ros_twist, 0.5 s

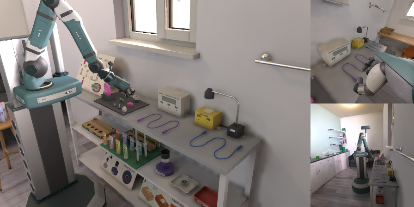R 327 365 168, -18 47 -86, 97 23 -7, 14, tips 17 27 106, 17 68 108, 6 44 74. Base. Camera 1363 -432 674, -66 64 -40, 71 71 -3

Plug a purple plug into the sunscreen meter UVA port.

twist: {linear: {x: 0.000, y: 0.001, z: -0.081}, angular: {x: 0.00, y: 0.00, z: 0.00}}
gripper: {position: 0.014}
thumb: {thumb_x: 0.000, thumb_y: 0.000, thumb_z: 0.000}
index: {index_x: 0.000, index_y: 0.000, index_z: 0.000}
middle: {middle_x: 0.000, middle_y: 0.000, middle_z: 0.000}
cmd_vel: {linear: {x: 0.000, y: 0.000}, angular: {z: 0.000}}
